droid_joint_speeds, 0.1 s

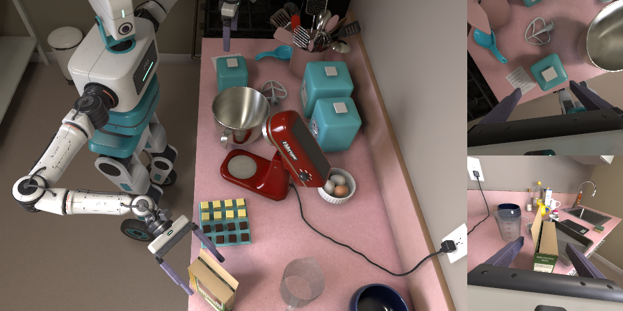R joints 94 99 -101 112 21 -44 77, 524 -621 171, 81 -46 -36, -50 -87 0, 112. L joints 129 57 -98 104 117 -109 50, 389 288 268, 0 0 -100, 0 -100 0, 128. Torso joints 390. Base. Camera 634 -901 1186, -10 56 -82, 98 22 3

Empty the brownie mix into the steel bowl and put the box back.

[-0.23, -0.32, -0.55, -0.44, -1.41, 0.21, 1.48, 0.44, 0.00, 0.00, 0.00, 0.01, 0.00, 0.00, 0.00, 0.00, 0.001, 0.000, 0.000, 0.00]
